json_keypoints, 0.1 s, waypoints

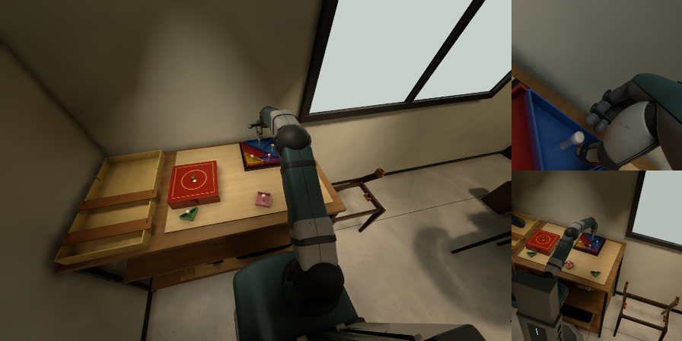R 816 -50 104, 2 1 -100, 100 -10 2, 23, tips 15 28 125, 24 66 125, 7 66 125. Base. Camera 17 156 731, 64 -14 -75, -22 -98 0
{"arm": {"points": [814.3, -50.5, 223.9, 794.9, -47.7, 103.6, 837.8, -51.9, 104.3], "thumb": [15.3, 27.7, 124.6], "index": [24.1, 65.9, 125.3], "middle": [6.7, 65.6, 125.0]}, "base": [0.0, 0.0, 0.000]}

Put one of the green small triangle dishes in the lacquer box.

{"arm": {"points": [765.7, -71.0, 234.1, 733.1, -72.3, 116.6, 775.7, -75.6, 112.6], "thumb": [15.3, 27.8, 124.6], "index": [24.1, 65.8, 125.3], "middle": [6.7, 65.5, 125.1]}}
